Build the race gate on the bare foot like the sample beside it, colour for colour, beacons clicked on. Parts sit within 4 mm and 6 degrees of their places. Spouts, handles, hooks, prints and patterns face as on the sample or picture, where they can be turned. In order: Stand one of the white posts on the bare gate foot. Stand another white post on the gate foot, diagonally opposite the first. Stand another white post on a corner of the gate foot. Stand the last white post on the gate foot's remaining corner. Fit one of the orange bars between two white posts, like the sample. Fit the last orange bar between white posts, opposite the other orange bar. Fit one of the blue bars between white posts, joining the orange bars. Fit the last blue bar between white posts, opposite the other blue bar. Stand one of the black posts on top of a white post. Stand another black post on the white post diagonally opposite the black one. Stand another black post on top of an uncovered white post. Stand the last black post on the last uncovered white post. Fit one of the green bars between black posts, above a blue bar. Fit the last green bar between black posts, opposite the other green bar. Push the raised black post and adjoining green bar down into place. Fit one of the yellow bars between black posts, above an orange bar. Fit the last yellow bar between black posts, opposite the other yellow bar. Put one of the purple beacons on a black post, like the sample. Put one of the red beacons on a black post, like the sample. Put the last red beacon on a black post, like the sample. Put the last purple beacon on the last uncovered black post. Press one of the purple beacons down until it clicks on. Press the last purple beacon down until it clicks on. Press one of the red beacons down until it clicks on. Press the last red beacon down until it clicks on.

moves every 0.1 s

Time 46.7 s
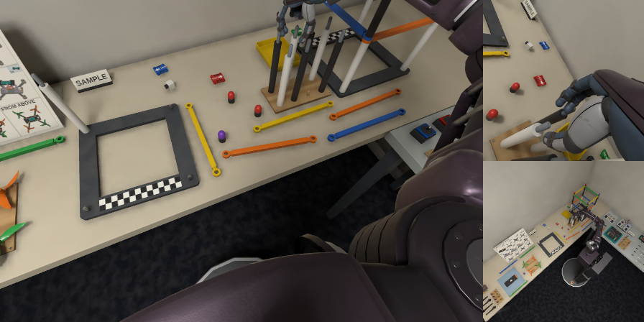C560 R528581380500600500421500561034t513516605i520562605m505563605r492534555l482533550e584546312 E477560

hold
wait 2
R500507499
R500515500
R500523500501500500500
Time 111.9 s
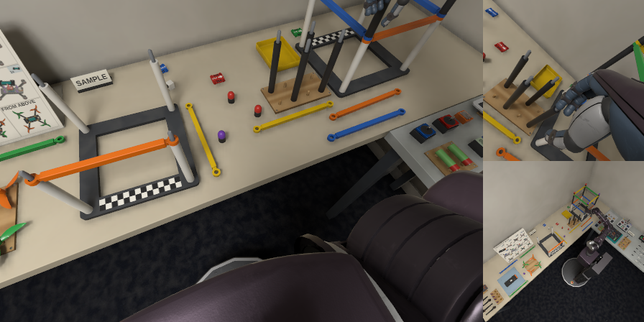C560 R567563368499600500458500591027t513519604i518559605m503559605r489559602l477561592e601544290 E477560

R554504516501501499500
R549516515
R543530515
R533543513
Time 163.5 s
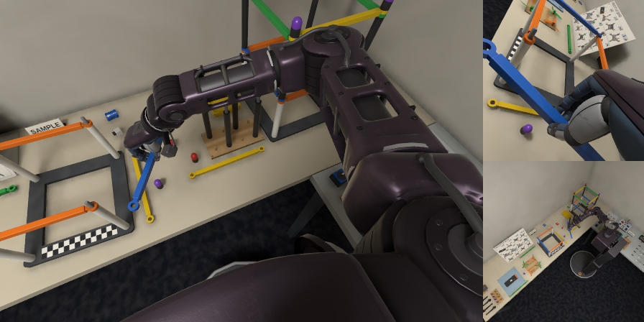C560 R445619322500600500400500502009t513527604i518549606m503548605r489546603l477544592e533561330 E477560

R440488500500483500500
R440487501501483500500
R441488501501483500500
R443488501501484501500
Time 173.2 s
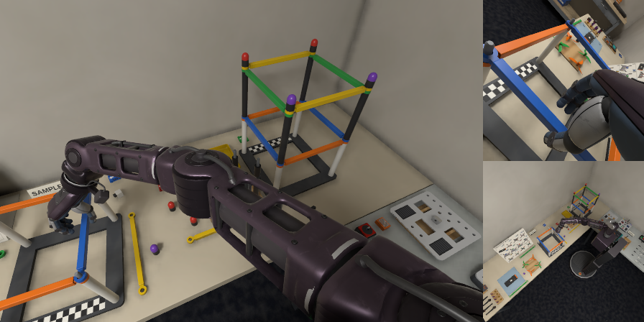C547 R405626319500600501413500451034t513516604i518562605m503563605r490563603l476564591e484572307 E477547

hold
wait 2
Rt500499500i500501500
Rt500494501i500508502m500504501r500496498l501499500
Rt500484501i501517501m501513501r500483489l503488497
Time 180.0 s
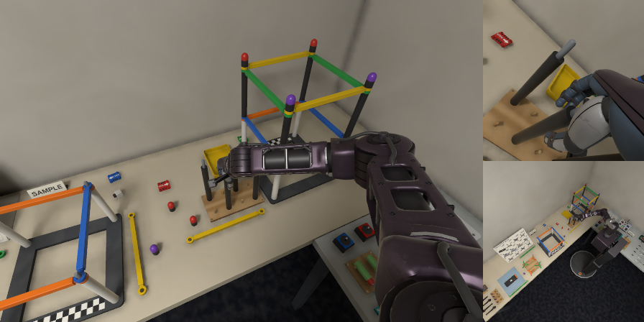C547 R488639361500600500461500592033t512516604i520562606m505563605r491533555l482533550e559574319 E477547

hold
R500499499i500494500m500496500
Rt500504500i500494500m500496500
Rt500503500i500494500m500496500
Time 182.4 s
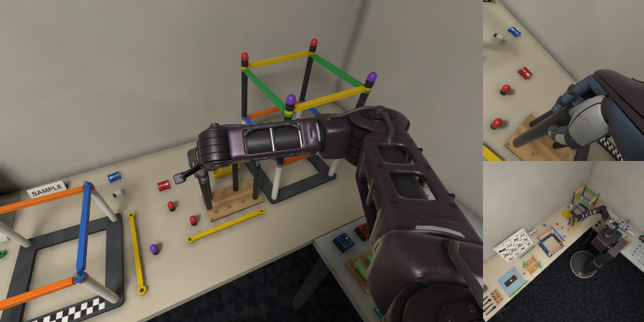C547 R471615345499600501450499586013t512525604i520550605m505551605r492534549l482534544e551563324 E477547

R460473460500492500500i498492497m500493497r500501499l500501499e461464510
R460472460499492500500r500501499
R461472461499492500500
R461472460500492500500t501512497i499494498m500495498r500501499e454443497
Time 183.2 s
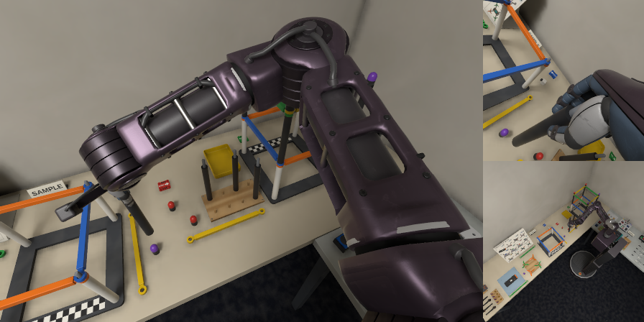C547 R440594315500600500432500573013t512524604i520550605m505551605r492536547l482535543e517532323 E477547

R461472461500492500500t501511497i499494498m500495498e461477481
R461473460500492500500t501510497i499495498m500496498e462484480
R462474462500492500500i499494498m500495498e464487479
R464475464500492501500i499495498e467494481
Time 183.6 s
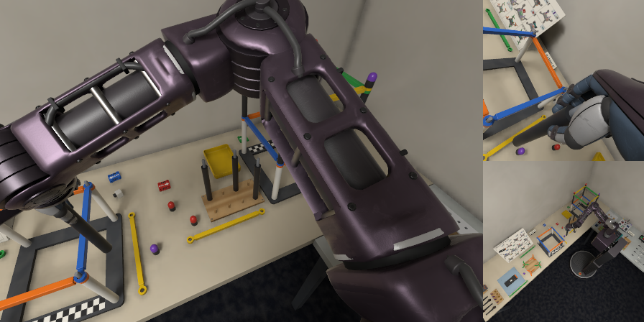C547 R425583300500600500424500565013t512524604i520550605m505551605r492536547l482535543e502524315 E477547

R471479471500494501500t501511497i499494498e474498485
R479485478500496501500t502513497i499493498m499494498
R489492488500498500500t502515496
hold
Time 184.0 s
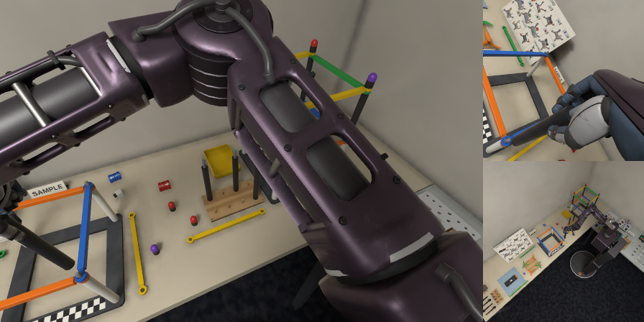C547 R416577291500600500420500560013t512525604i520550605m505551605r492536547l482535543e494523311 E477547

Ri499492497m500493497
Rt501513496
hold
hold
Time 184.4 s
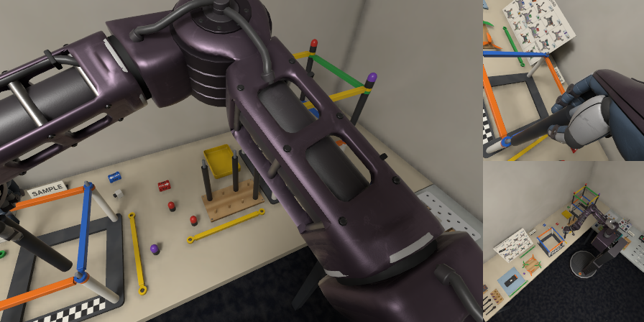C547 R416577291500600500420500560013t512525604i521549605m505551605r492536547l482535543e493523311 E477547

hold
hold
R501500500
hold
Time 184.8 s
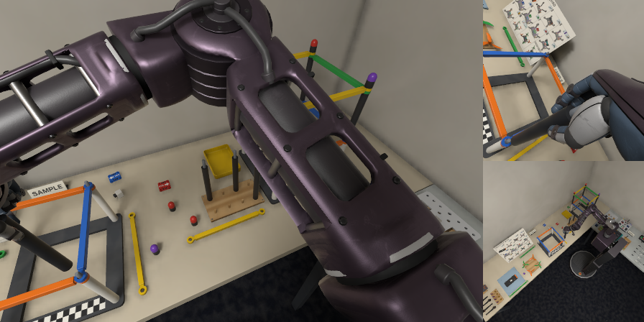C547 R416577292500600500420500560013t512525604i521549605m505551605r492536547l482535543e494523311 E477547

hold
hold
Rt502514496l501499501
hold
hold
Rl501499501
hold
Rl501499501
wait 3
R499506499
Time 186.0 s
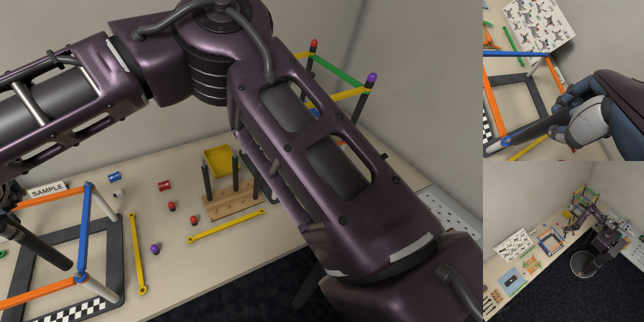C547 R416577292500600500420500560013t512525604i521549605m505551605r492536547l483533544e494523311 E477547

R498513499500500501500
R498518498
R498518498e496517504
R499517498e497519505
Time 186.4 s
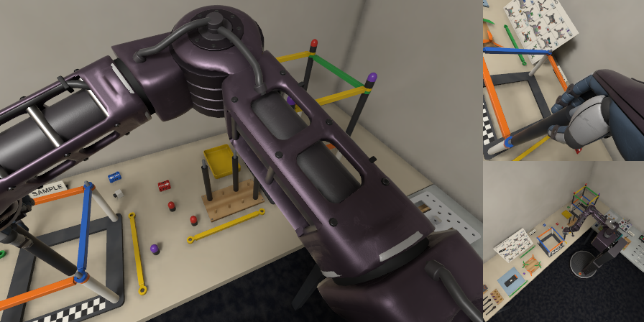C547 R415584291499600500420499560013t512525604i521549605m505551605r492536547l483533544e493527312 E477547

R499514499500500501500e498518505
R499508499
R500503499
hold
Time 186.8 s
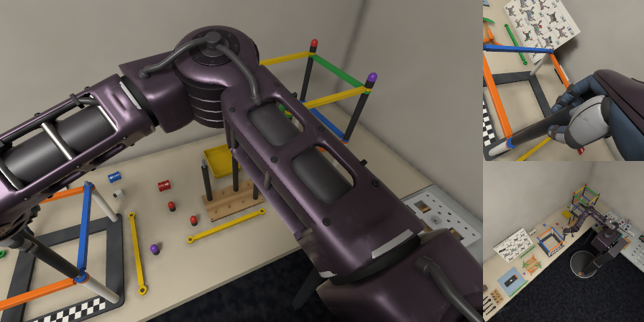C547 R415587291498600500420498560013t512525604i521549605m505551605r492536547l483533544e492532313 E477547

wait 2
R500500499
hold
R501501499
R501501499
R501501500
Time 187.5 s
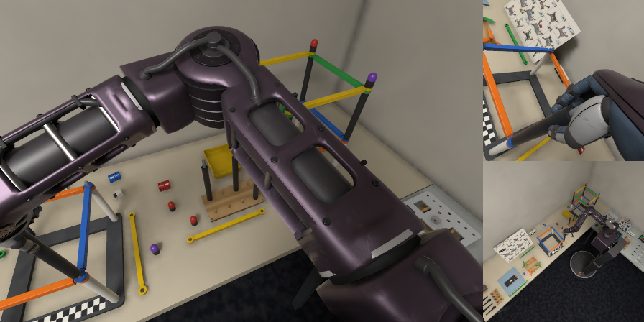C547 R415588291498600500420498560013t512525604i521549605m505551605r492536547l483533544e492532313 E477547

R500501499
R500502499
hold
R500502499
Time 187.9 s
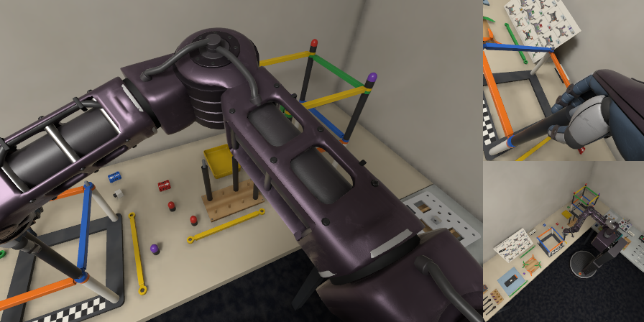C547 R415588292498600500420498560013t512525604i521549605m505551605r492536547l483533544e492533313 E477547

R500502499
hold
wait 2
R500501499
R500503499
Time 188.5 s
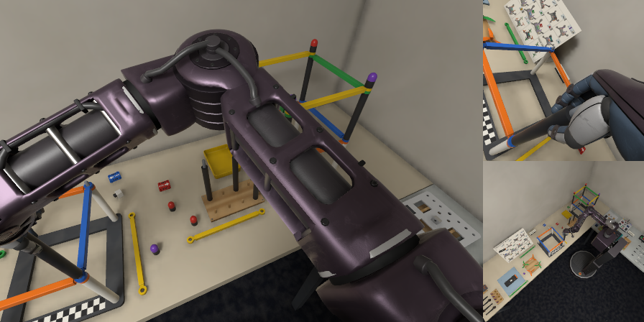C547 R415589292498600500420498560013t512525604i521549605m505551605r492536547l483533544e492533313 E477547

R500504499
R500506499
R500507499
R500507499
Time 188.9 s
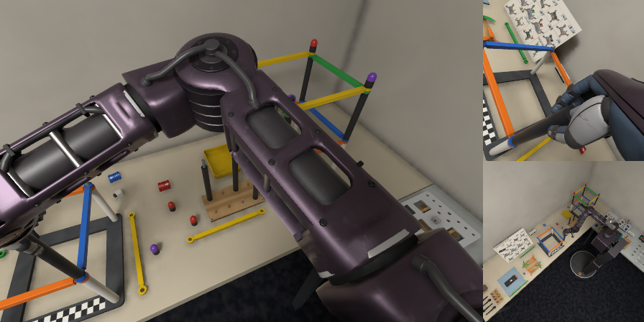C547 R415590292498600500420498560012t512525604i521549605m505551605r492536547l483533544e492534314 E477547

R500508499
R499508499e498510501
R499509499e500513503
R499509500e500514503
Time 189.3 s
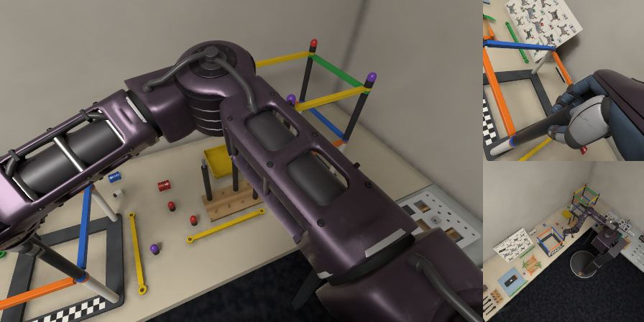C547 R415592292497600500420498560012t512525604i521549605m505551605r492536547l483533544e491537314 E477547

R500508500e499512502
hold
hold
hold
R500504500t501511497i499495498m500495498l500499501
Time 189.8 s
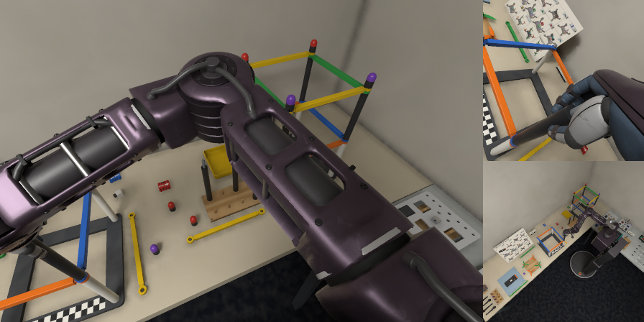C547 R415593292497600500420498560012t512525604i521549605m505551604r492536547l483532545e491539315 E477547

R500502500t500504499i500498499m500498499
Rt500499500i500501500m500501500l500501500
R500501499t500497500i500503500m500503500l500501499
Rt500495500i500505500m500505500
R500498499t501491500i500513500m500511500r500499503l500500501
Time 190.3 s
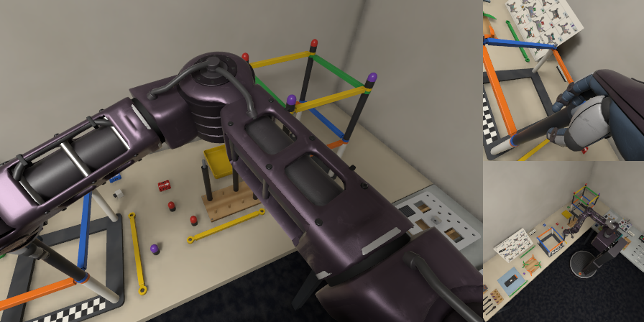C547 R415593291498600500420498560020t512521604i521553605m505554604r492536547l482533544e492539314 E477547

R500491499t501494500i499511501l501499502
R500482499m500506501r500498506l500500504
R501474500i499502500r500499503e503480497
R502469501l500500502e506469495
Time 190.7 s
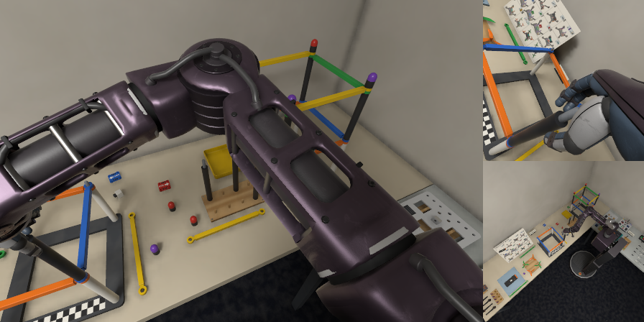C547 R415587291498600500420498560034t512516604i520562606m505562605r492534552l482533548e492536314 E477547

R505466506501501500500r500500502l500500501e510468496
R510468513500503500500t500501500l500500502e517469499
R518479525500505500500e525469501
R525493535500507500500r500500502e531474505
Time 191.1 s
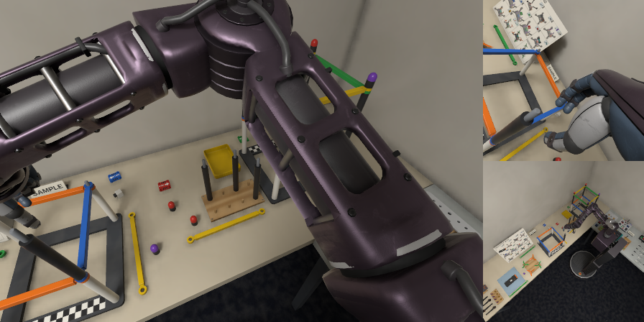C547 R420575299498600500423498564033t513516604i520562605m505562605r492534554l482533550e499522313 E477547

R530506541500508499500e534490512
R532514544500508499500e534505517
R532520545500509499500r500500501e534512518
R532521546500509500500e534514516
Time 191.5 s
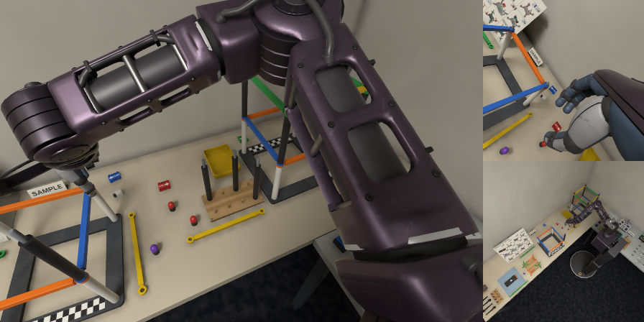C547 R433581316498600500431499572033t513516604i520562605m505562605r492534555l482533550e512522319 E477547

R532520545500509500500e533514514
R532519544500509500500e532515512
R531519544500509499500e531519511
R531520545500508499500
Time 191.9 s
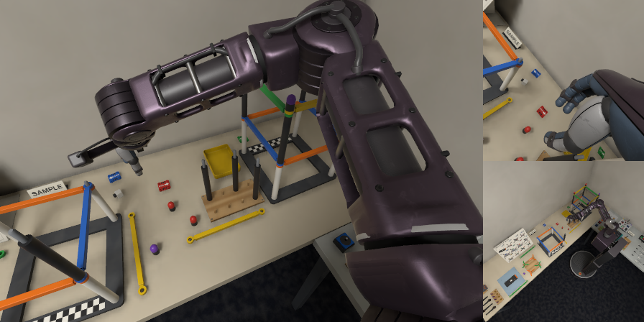C547 R446589334499600500440499580033t513516604i520562605m505562605r492534555l482533550e525528324 E477547

R531520545500508499500
R532519545501509500500
R531519544501509500500
R531520543500509499500
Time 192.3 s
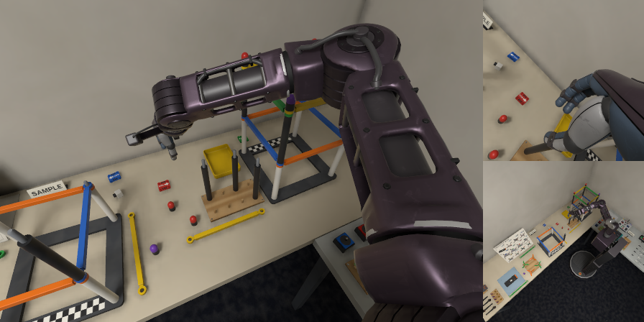C547 R459597352499600500450499587033t513516604i520562605m505562605r492534555l482533550e536536326 E477547

R530523542500509499500e516515502
R528528540500508500500e512517502
R523536533501506500500e508520502
R517541524501505500500e503523502
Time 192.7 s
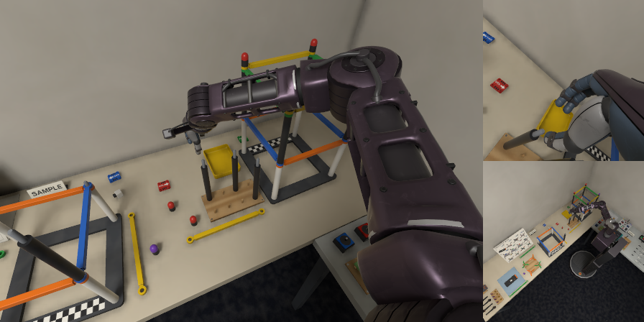C547 R469609367499600500459500591033t513516604i520562605m505562605r492534555l482533550e541543327 E477547

R509538513
R503529505
R500516500
hold
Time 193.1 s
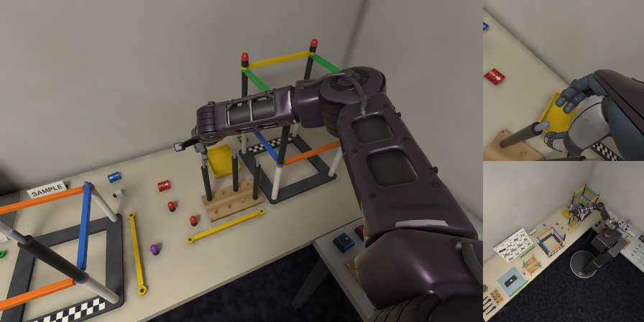C547 R471620370500600500460500592033t513516604i520562605m505562605r492534555l482533550e540550327 E477547

hold
hold
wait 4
R498506498500501500500
R497514497
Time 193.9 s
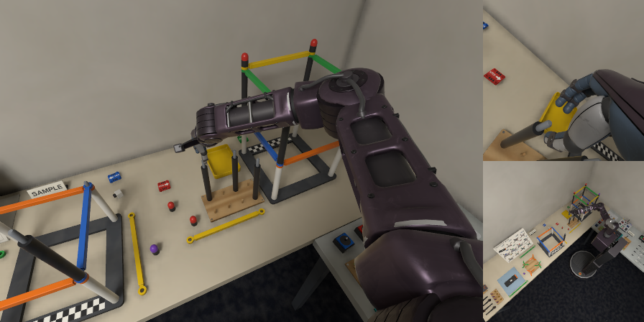C547 R471621370499600500461500592033t513516604i520562605m505562605r492534555l482533550e540551327 E477547

R498522498
R499524499
R500525499
R500522498
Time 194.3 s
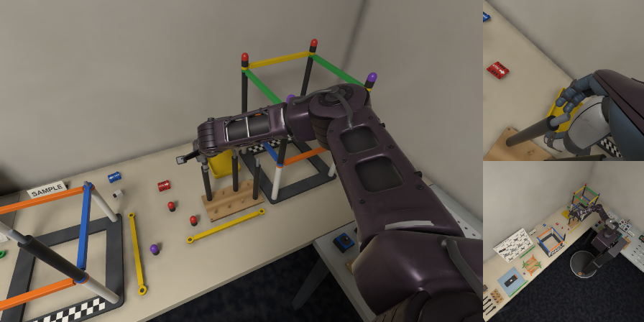C547 R471631370499600500461500592033t513516604i520562605m505562605r492534555l482533550e538557327 E477547

R499520498e493511500
R499517499
R499515499
R500512499
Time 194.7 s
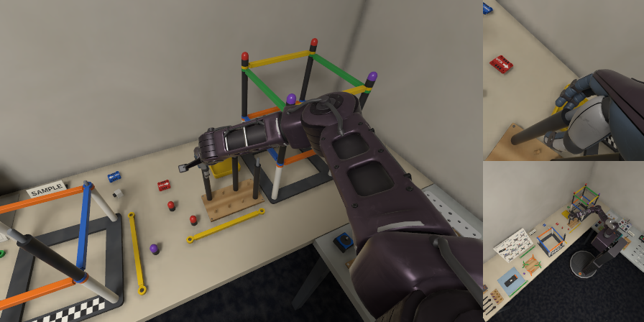C547 R470637370499600500461500592033t513516604i520562605m505562605r492534555l482533550e536560327 E477547

R500507499
hold
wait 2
Rt500505500i500496500m500495500
R499500499
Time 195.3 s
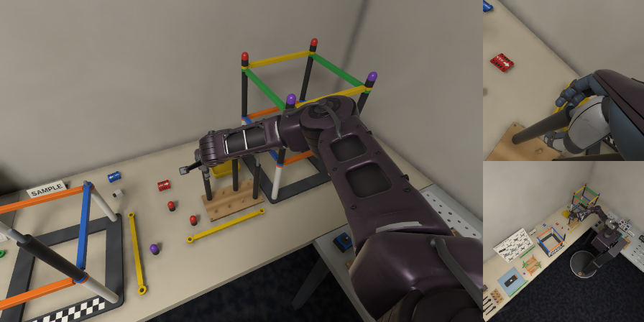C547 R471638370499600500461500592032t513517604i520562605m505561606r492534555l482533550e536562327 E477547

Ri500496500m500494500
Rt500504500i500496500m500494500
Rt500504500i500496500m500494500
Rt500504500i500496500m500494500
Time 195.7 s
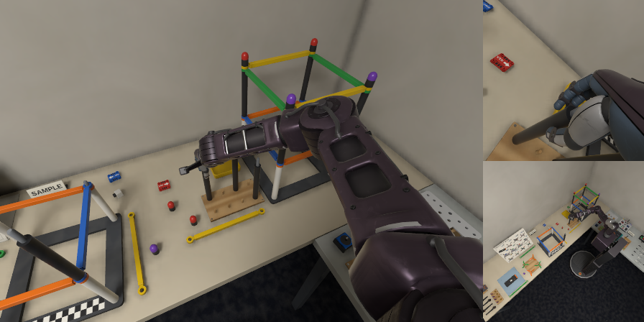C547 R470639370499600500461500592020t513523604i520556605m505554606r492534555l482533550e535562327 E477547

Rt500504500i500496500m500494500
Rt500499500i500496500m500499499
Ri500496500m500500499
R500500498i500495500
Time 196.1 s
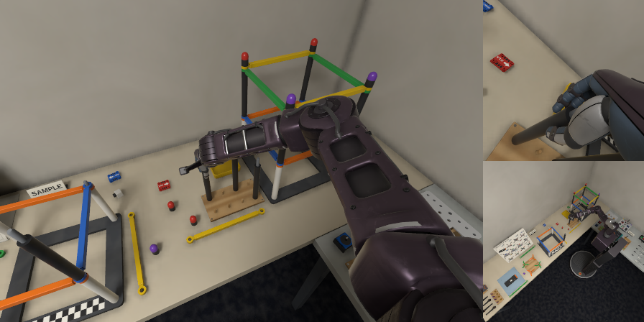C547 R470639370499600500461500592017t513522605i520552605m505552606r492534555l482533550e535562327 E477547

Ri500495500
Ri500495500
Rt500505499i499499499m500498499
Rt501510498i499498499m500496499r500500498l501500499
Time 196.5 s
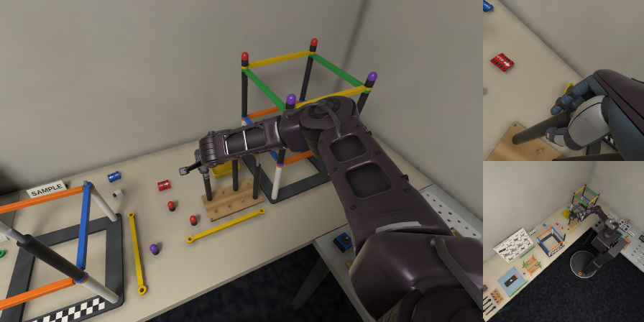C547 R471639369499600500461500592015t513522605i520548606m505552605r492534555l482533550e536562327 E477547

Ri499499499m500497499l501500498
Rt501509498i499497499m500496499r500500497
R499495499t501509498i499496498m500495498l501500498
R500488499t501510497i499495498r500500498l500500498
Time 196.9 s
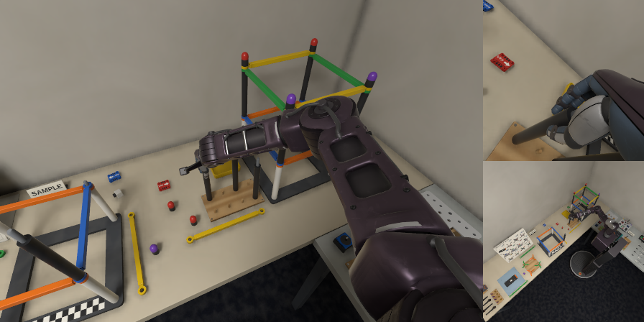C547 R470638369499600500461500592013t513524604i520549605m505552605r492534553l483533548e536562327 E477547

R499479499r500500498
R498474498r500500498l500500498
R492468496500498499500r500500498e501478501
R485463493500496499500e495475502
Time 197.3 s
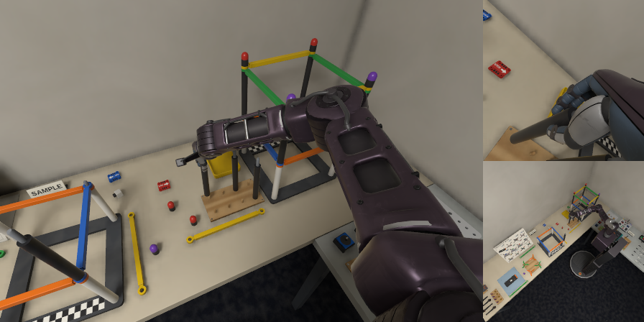C547 R470629369500600500461500592013t513524604i520549605m506552605r492534551l482533546e537556327 E477547

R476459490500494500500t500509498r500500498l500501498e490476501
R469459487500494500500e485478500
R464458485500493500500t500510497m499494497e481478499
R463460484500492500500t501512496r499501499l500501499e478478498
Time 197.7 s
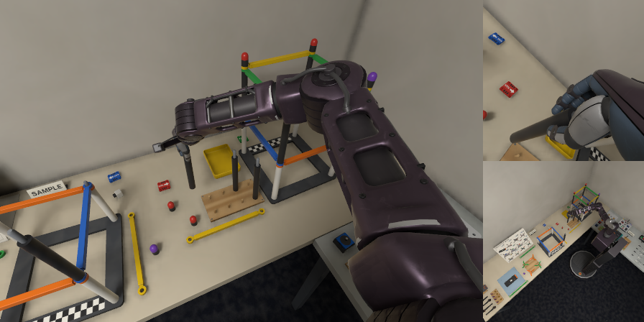C547 R459614365500600500453500588013t513524604i520548605m505551605r492534549l482534544e532547327 E477547

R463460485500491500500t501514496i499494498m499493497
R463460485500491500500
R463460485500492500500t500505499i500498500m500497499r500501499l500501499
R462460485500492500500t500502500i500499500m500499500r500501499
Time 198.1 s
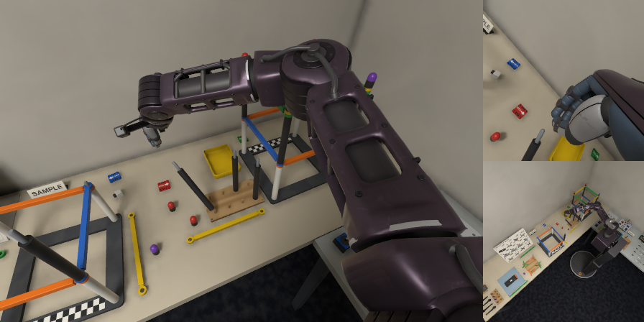C547 R444598360500600500443500582000t513536601i519544604m504545602r491535548l482535543e522539326 E477547

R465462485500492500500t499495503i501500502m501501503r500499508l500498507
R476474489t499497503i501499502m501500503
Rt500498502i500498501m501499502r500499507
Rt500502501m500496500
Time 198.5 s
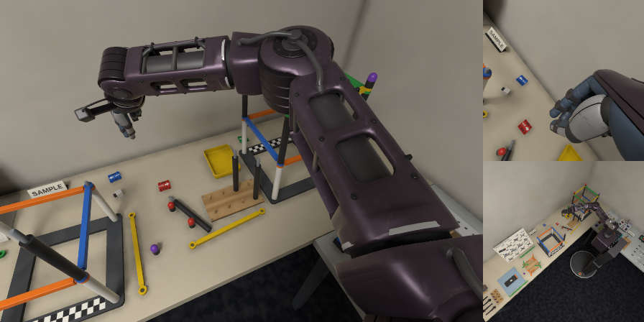C547 R435588356500600500437500578000t512532604i520544606m505546606r491534555l482533550e516536324 E477547

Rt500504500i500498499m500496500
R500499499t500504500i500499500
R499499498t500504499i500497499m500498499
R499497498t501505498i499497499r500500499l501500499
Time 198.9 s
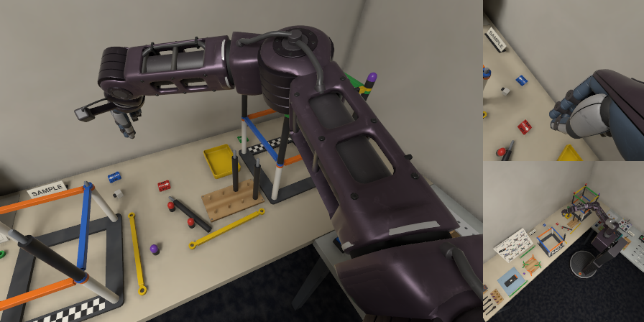C547 R435588356500600500437500578000t513534605i520543606m506543606r492534555l482533550e516536324 E477547

R499491498t500498499i500504500m500505499
R500484498t500487500i502514501m501514500r500501500
R500480499t500482500i501518500m501519500r500500501l500500501
R500483499i500517500m500515501l500500501
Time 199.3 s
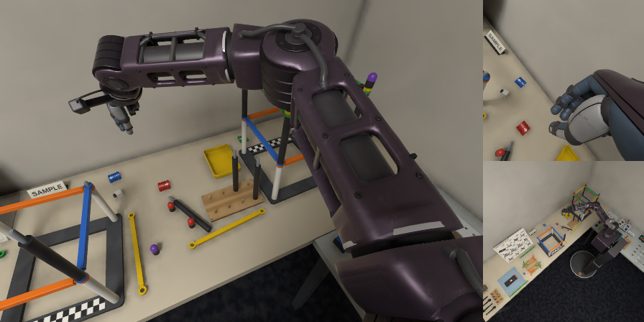C547 R435583356500600500437500578015t513526604i521552606m506554605r492534555l482533550e516533323 E477547

R499489499
Rt500496500m499503500
hold
hold
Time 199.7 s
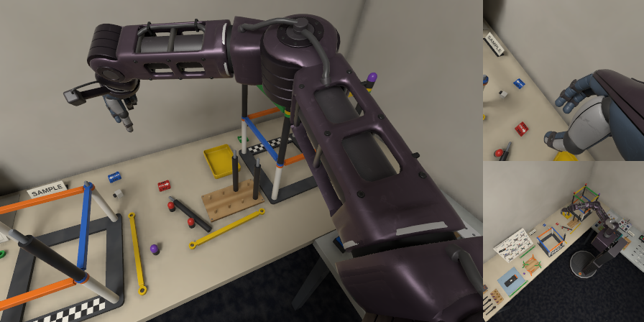C547 R435580356500600500437500578034t513516604i520563606m505562605r492534556l482533550e516532323 E477547

hold
hold
B500501500
B501508500
R499500498 B503519500
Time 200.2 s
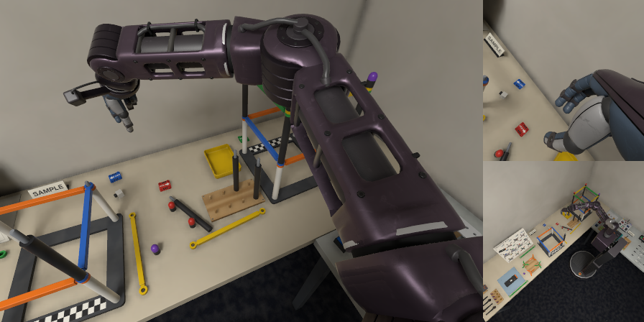C547 R434580356499600500437500578034t513516604i520563606m505562605r492534556l482533550e515532323 E477547

B506532500
B508543500
B509553500
B509559499
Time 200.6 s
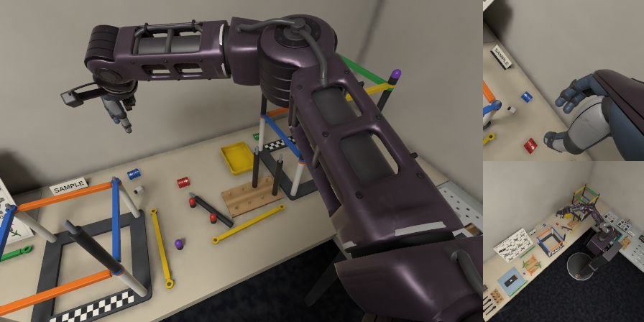C547 R434581356500600500437500578034t513516604i520563606m505562605r492534556l482533550e518532323 E477547

B510563499
B511565500
B511565500
B510561500
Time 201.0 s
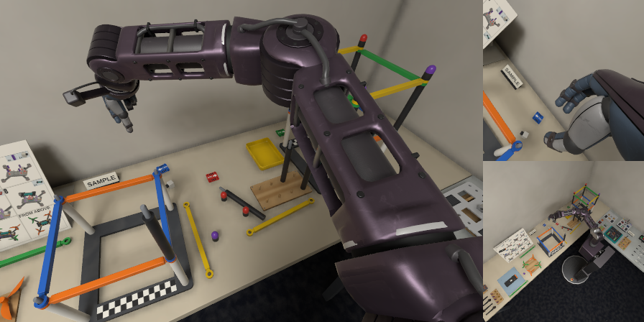C547 R435580356500600500437500578034t513516604i520563606m505562605r492534556l482533550e519532324 E477547

B509557500
B508548500
B507538499
B505526500
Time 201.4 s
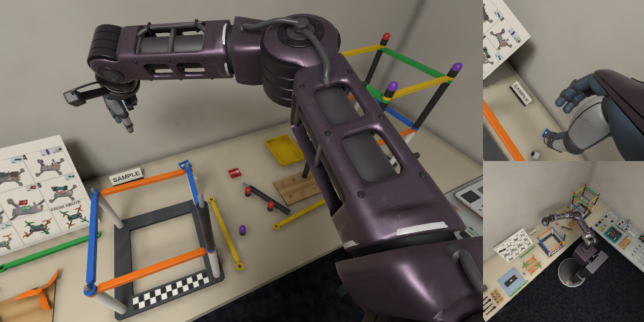C547 R435580356500600500437500578034t513516604i520563606m505562605r492534556l482533550e519532324 E477547

B502514500
hold
hold
hold
